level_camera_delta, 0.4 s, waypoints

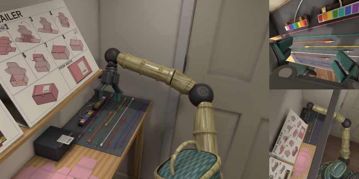R -101 673 1093, -7 89 -45, 74 35 58, 112. Base. Camera 763, 3 48 88, 100 -6 0

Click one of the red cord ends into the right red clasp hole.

R523509476511541480500 B500500500
